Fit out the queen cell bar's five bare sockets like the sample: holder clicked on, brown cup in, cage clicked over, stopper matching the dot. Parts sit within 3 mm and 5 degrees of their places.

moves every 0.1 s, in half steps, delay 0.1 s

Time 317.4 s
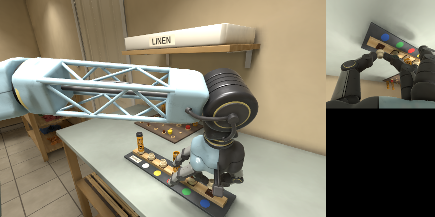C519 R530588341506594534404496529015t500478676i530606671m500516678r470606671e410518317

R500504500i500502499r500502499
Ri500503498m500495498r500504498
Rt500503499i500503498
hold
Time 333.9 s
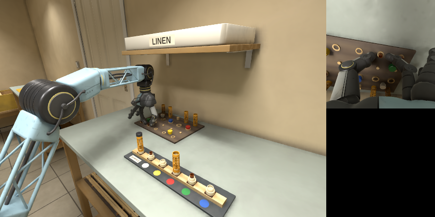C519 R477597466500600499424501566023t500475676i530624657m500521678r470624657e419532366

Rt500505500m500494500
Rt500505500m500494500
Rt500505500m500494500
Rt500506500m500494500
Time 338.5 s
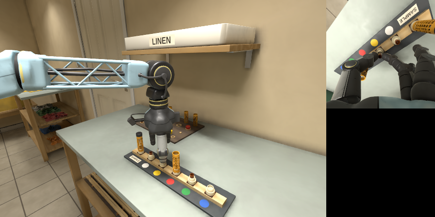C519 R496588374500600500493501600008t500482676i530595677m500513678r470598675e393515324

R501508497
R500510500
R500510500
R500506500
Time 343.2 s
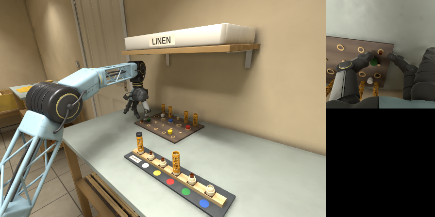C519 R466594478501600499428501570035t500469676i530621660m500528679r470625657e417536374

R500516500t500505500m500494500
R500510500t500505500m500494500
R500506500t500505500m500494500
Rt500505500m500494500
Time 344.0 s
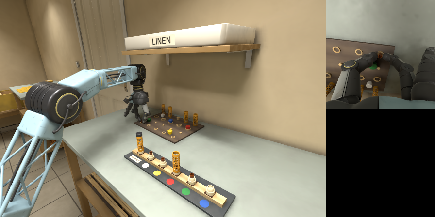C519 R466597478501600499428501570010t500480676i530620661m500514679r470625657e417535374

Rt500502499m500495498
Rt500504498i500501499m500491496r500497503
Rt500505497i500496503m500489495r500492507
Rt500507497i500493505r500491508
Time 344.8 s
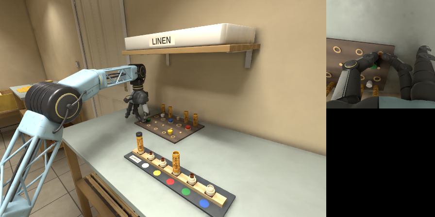C519 R466595477501600500428501570007t500481676i530607671m500512678r470611668e417535373

R523494425r500492505
R537498407
R549502399r500495503
R556502399501504502500
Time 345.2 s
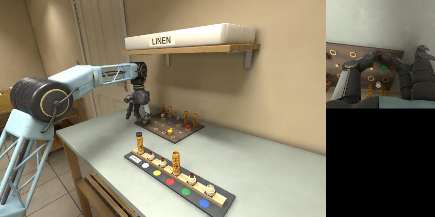C519 R471594462501600500428501570007t500481676i530604673m500512678r470603673e414528360

R560502398498510501500
R563500399498516501500
R561500400498518501500
R563500399500520500500
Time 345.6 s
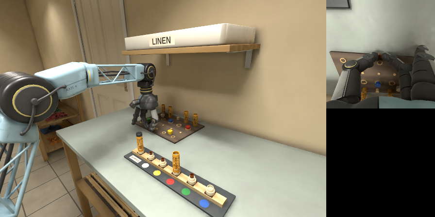C519 R483594442500600500434500575007t500481676i530603673m500512678r470601674e413524349

R563498399499520498500
R561494400499520498500
R560494398498520501500
R560492398500520500500
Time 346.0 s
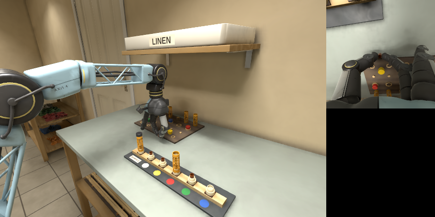C519 R497593419500600500446500584007t500481676i530603673m500512678r470601674e412521341

R558490398499520498500
R556488399499520498500
R555486397498520501500
R554484396498520501500
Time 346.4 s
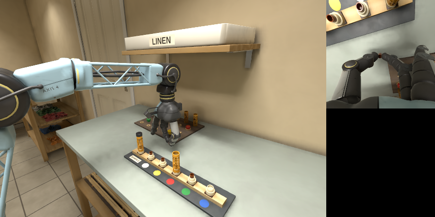C519 R507592401500600500457500590007t500481676i530603673m500512678r470601674e412520335

R551480395499520498500
R548480394499520498500
R544476392500520500500
R543476393498520501500
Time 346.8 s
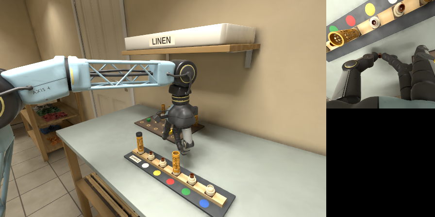C519 R517588380500600500470500595007t500481676i530603673m500512678r470601674e412520331

R540476393497518499500
R538478394497514499500
R535482393500510500500
R531490398
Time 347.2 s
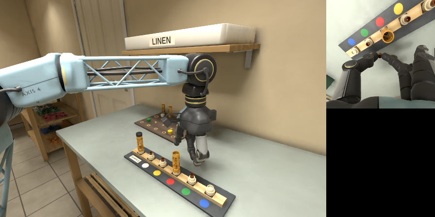C519 R525583358500600499481500598007t500481676i530603673m500512678r470601674e414520326

R525502414
R517516439497500499500
R510524465
R503520483
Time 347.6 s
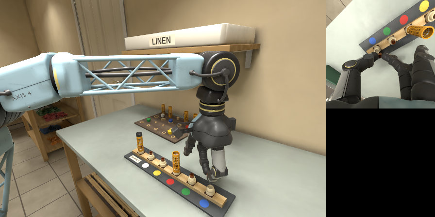C519 R529584343500600500483500598007t500481676i530603673m500512678r470601674e416520324

R501510494
R500504500
R500502500
hold
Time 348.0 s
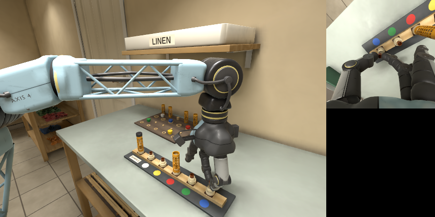C519 R530586341500600499483501598007t500481676i530603673m500512678r470601674e416520324

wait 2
R498502504
R498506508
R498506508
R499504503
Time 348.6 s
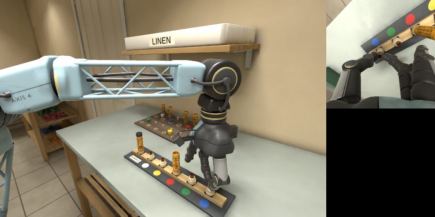C519 R529587343500600499483501598007t500481676i530603673m500512678r470601674e416520324

R500502500
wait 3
R499500498
R501502497
R501506497
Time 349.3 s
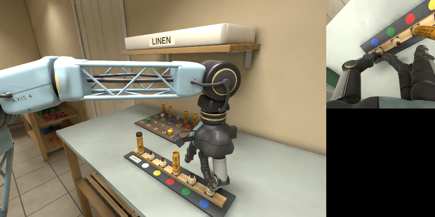C519 R529588342500600499483501598007t500481676i530603673m500512678r470601674e416520324

R502510499
R500508500
R500506500
hold
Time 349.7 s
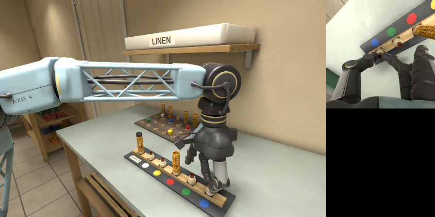C519 R530589342500600499483501598007t500481676i530603673m500512678r470601674e416520324

hold
hold
R498500501500496500500t500503499i500502499m500495498
R498500501500494500500t500499500i500501500m500499500
R500500500500494500500m500501500
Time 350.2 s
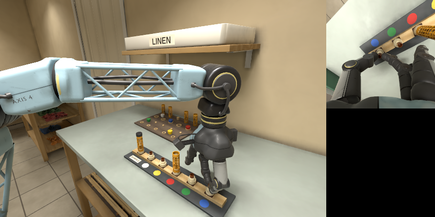C519 R529590342500600499481501598008t500481676i530603673m500512678r470601674e416520324

hold
Rt500499500i500499501m500501500
R500496500i500500501m500502500r500502499
R498480501t500495500i500503498m500506500r500504497
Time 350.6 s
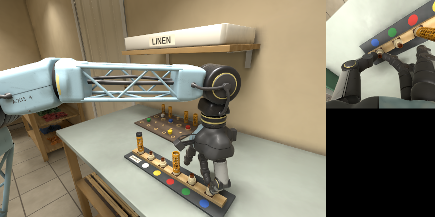C519 R530590342500600499479501598011t500480676i530604673m500514679r470601674e416520324

R500460507502498499500t500492500i500510493m500510500r500513492
R504446531502492496500t500489500i500513491m500512500r500514491
R508446557502484492500t500488500i500519486m500512500r500514490
R511460583504476488500t500488500m500512500r500511491
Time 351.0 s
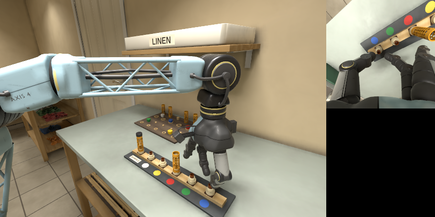C519 R530581346502600500476500597030t500471676i530609670m500525679r470614666e416520325

R510476596506468484500t500492500r500508493
R512494602510466482500t500496500r500508493
R512502602511466483500t500500499i500505496r500505496
R513508601512466482500t500501500i500504496r500505496
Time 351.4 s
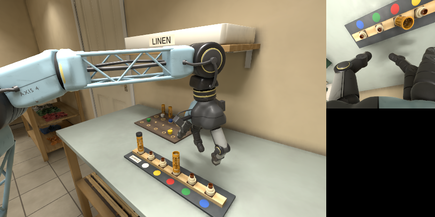C519 R533577365512599506456500590049t500462676i530621661m500534679r470622660e415520327

R515514603513464484500r500502498
R512516602513464484500m500500499
R513520601515466486500r500501499
R513520601516466487500
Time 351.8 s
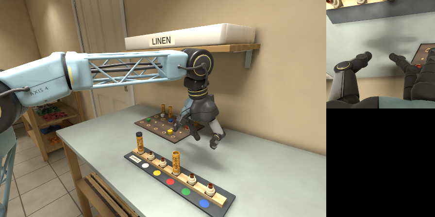C519 R536580386519597518435499576048t500463676i530624657m500534678r470623659e417521330

R514520598517466486500r500503497
R515524600518466488500
R512522599520466490500
R512518599518466491500
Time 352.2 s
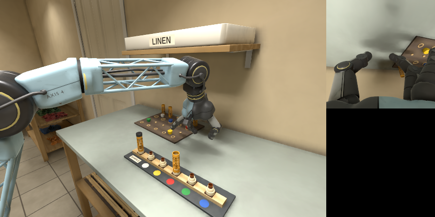C519 R538584407520592533419497558048t500463676i530624657m500534678r470622659e423523332

R509506597518466491500e535518518
R506492597519466492500
R505480599520466494500
R509476597521466496500
